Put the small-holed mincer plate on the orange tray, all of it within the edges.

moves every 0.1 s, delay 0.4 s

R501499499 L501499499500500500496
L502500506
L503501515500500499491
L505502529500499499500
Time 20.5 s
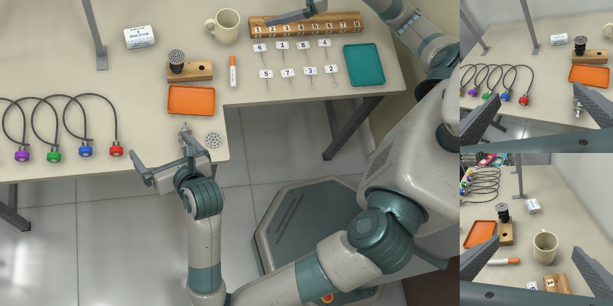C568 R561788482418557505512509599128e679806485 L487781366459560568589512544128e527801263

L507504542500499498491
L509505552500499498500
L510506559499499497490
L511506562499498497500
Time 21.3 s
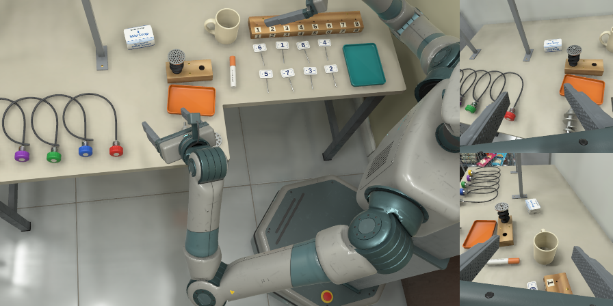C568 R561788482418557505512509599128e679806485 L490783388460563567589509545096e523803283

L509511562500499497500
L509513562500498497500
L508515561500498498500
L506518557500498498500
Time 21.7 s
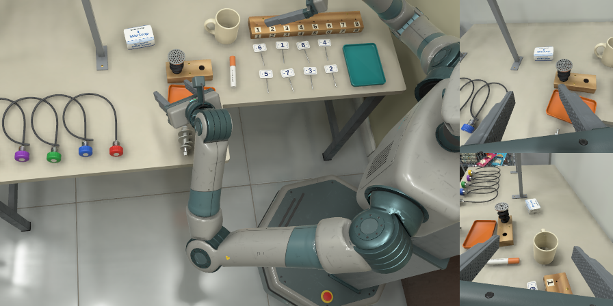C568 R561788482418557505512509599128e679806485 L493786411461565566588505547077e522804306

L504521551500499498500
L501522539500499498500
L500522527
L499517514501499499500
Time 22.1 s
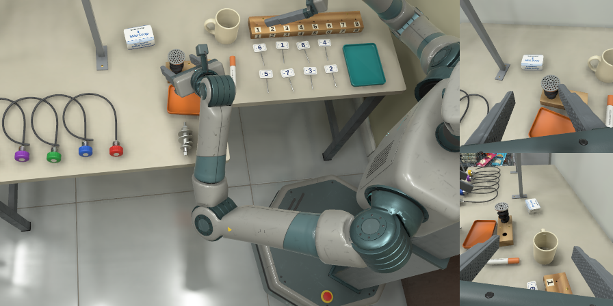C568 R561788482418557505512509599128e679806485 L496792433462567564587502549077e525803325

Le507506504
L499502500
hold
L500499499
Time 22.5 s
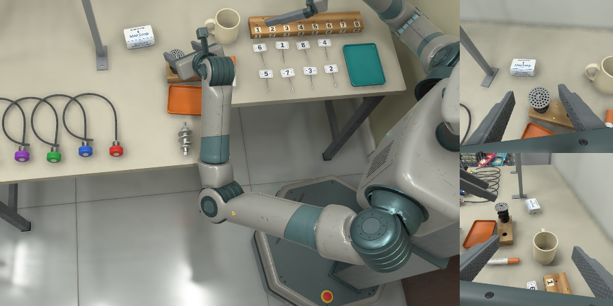C568 R561788482418557505512509599128e679806485 L497799448463568563587501549077e529803336

hold
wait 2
L501498497
hold
hold
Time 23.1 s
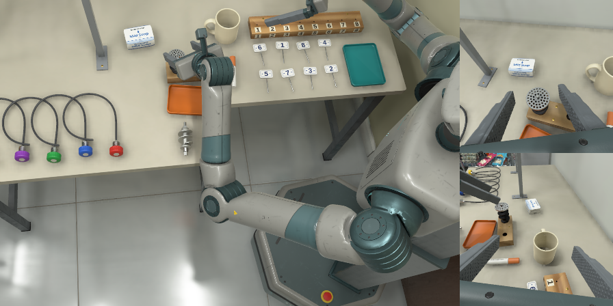C568 R561788482418557505512509599128e679806485 L497801448463568564587500550077e531804337

hold
L500500500
L496510505
L493521511500501500500
L491529513
L492529512
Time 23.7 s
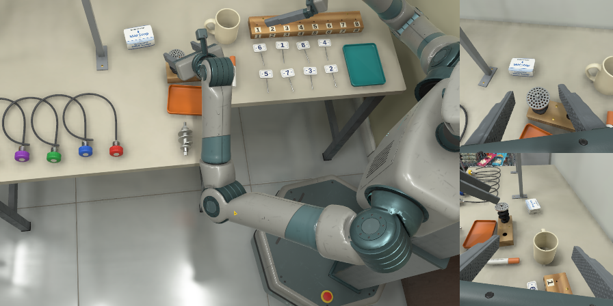C568 R561788482418557505512509599128e679806485 L497801448463568564587500550077e531804336

L495522507
L498513503500500500500
L500505500
L500501499
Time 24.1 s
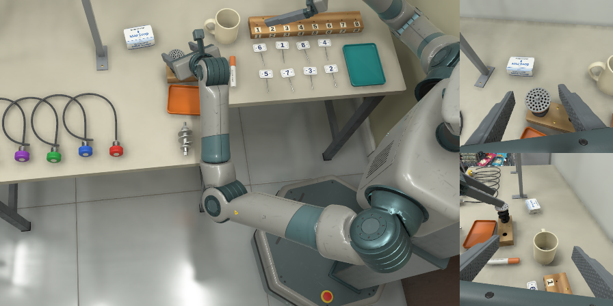C568 R561788482418557505512509599128e679806485 L495807451464568564587500549077e532805337

hold
L500499499500500500460
L500499499500500500460
L500499499500500500460
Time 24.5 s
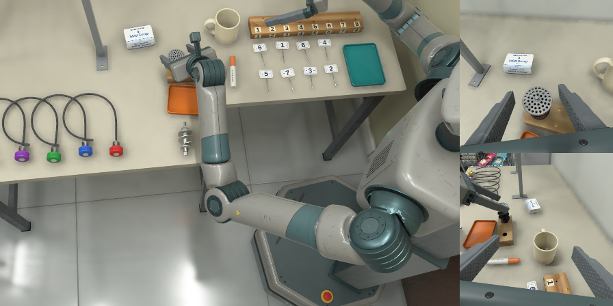C568 R561788482418557505512509599128e679806485 L494813454464568564587500549077e533807337

L501498498500500500460
L501498498500500500490
L500496499501500500490
L500492499501500500490
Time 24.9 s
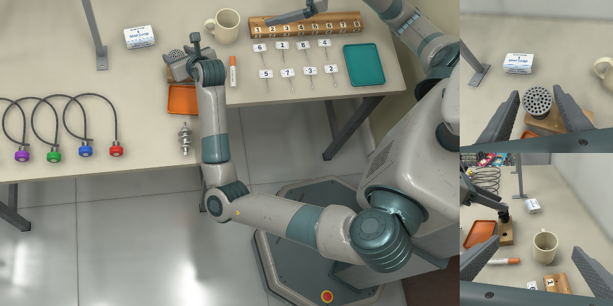C568 R561788482418557505512509599128e679806485 L493814454464568564587500549053e533807337

L500486499
L501482497500500500500
L504480492
L509482484
L515488472
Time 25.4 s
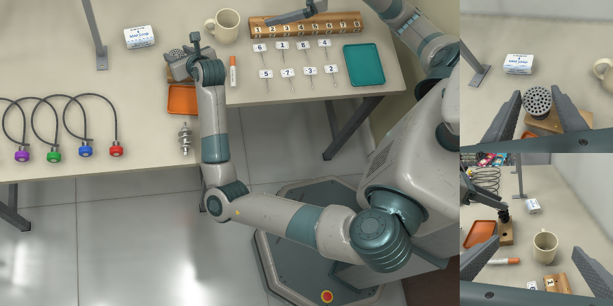C568 R561788482418557505512509599128e679806485 L493812454464568564587500549053e533807337

L520498463e504517475
L522514457
L523529457
L520543463
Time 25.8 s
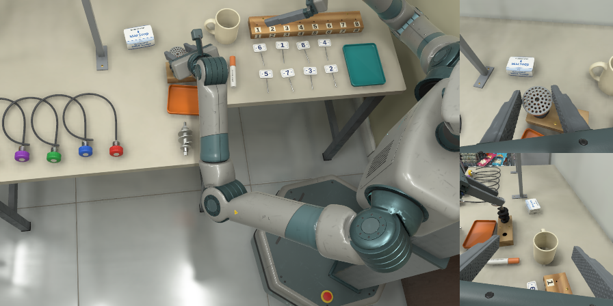C568 R561788482418557505512509599128e679806485 L495806451464568564587500549053e531805337

L516551471
L510551481
L506547488
L503536494
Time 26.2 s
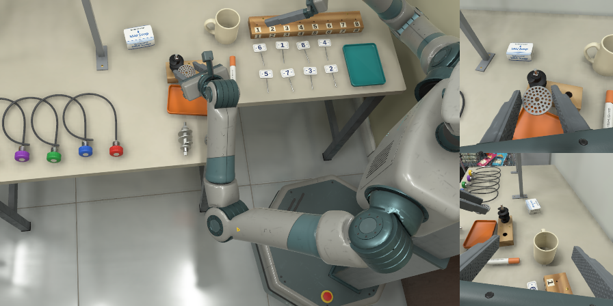C568 R561788482418557505512509599128e679806485 L503812436464568564587500549053e534813326

L502526496
L501513498
hold
L500500499
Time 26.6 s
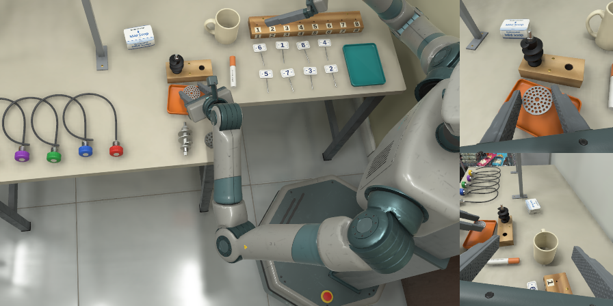C568 R561788482418557505512509599128e679806485 L506830430464568564587500549053e541822313

hold
hold
L501504499
L501509499
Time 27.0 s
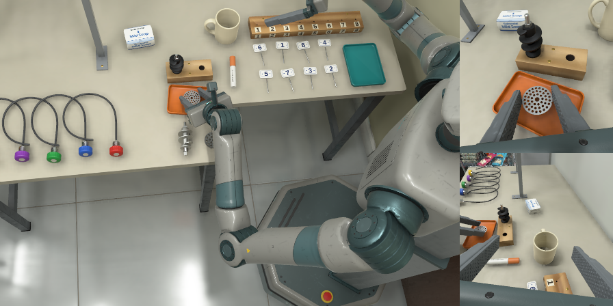C568 R561788482418557505512509599128e679806485 L506835430464568564587500549053e544824311

L501511499
L500509499
L500506499
L500503499500500500515
hold
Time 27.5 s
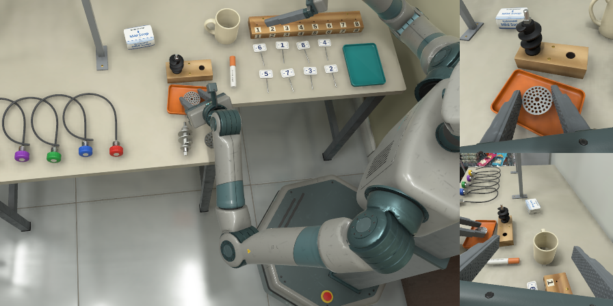C568 R561788482418557505512509599128e679806485 L506837430464568564587500549053e544825310

hold
hold
L500498498
L501491498
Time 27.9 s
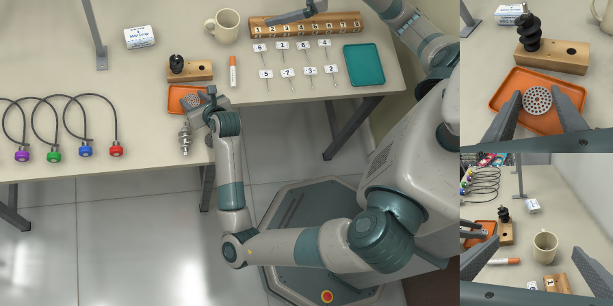C568 R561788482418557505512509599128e679806485 L506839430464568564587500549066e545825310

L501482497
L503469494
L506460490
L509455484
L511454480
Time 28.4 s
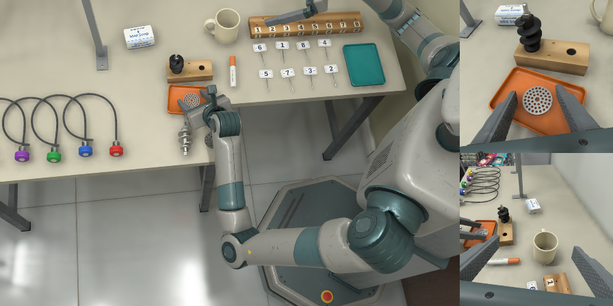C568 R561788482418557505512509599128e679806485 L506838430464568564587500549068e545825310

L511460479
L510468482
L506480488
hold
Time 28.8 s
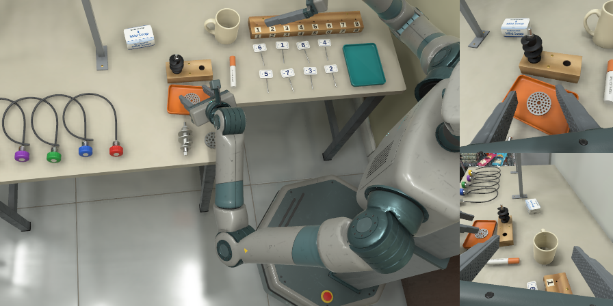C568 R561788482418557505512509599128e679806485 L508824426464568564587500549068e541822311

hold
hold
hold
hold
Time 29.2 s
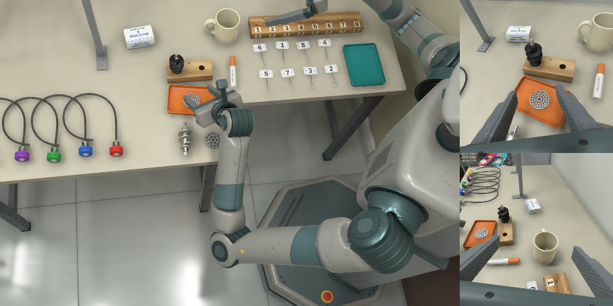C568 R561788482418557505512509599128e679806485 L511814421464568564587500549068e538820310

L501499499
hold
hold
hold
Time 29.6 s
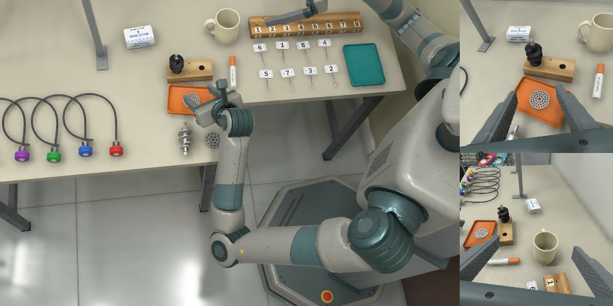C568 R561788482418557505512509599128e679806485 L511814421464568564587500549068e537819310

hold
hold
hold
hold
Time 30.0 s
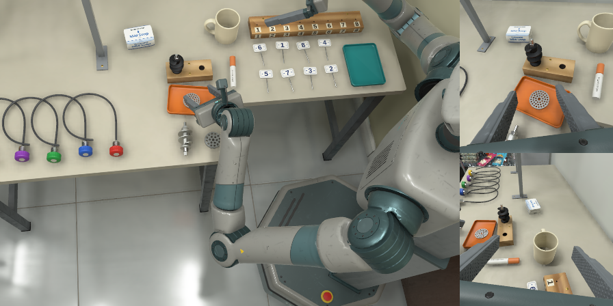C568 R561788482418557505512509599128e679806485 L511814421464568564587500549068e537819310

done
